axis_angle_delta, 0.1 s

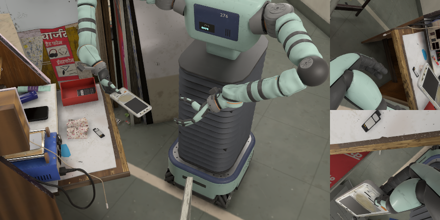R 480 -233 138, 22 98 2, -2 2 -100, 0, tips 13 35 104, 18 42 105, 4 44 105. L 443 14 131, 6 -100 -4, -65 -7 76, 65, tips 13 0 104, 18 -78 105, 3 -79 105. Camera 1336 476 1034, -64 -38 -67, -50 87 -1

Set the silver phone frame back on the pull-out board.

right position: -0.6 -0.5 -0.1; rotation: 0.02 -0.02 -1.00 11.5; thumb: 1.0 4.5 -4.1; index: -0.5 -3.5 -2.7; middle: 0.1 -1.7 -1.2
left position: -0.8 3.3 -0.3; rotation: -0.29 0.37 -0.88 0.1; gripper: 6.6; thumb: 0.0 0.0 0.0; index: 0.0 0.0 0.0; middle: 0.0 -0.1 0.0
